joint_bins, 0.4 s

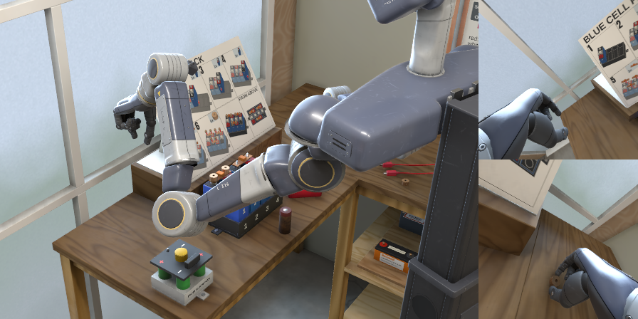R joints 22 49 -22 37 21 -46 -8, 689 -330 15, 0 0 -100, 100 -6 0, 12, tips 15 28 124, 15 66 125, 6 43 74, -10 40 66, -21 39 59. L joints 45 63 -38 96 33 -105 24, 547 333 324, 0 0 -100, -97 -26 0, 14, tips 15 -26 125, 15 -67 125, 6 -44 74, -10 -40 66, -22 -39 59. Torso joints 632. Base. Camera -666 954 1085, 68 -51 -52, -60 -80 1

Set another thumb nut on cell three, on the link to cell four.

128 128 128 128 128 128 128 11 128 131 128 129 123 128 128 128 128 128 128 128 128 128 128 128 128 128 128 128 128 128 36 128 128 128 128 128 128 128 128 128 128 128 128 128 128 128 128 128 128 128
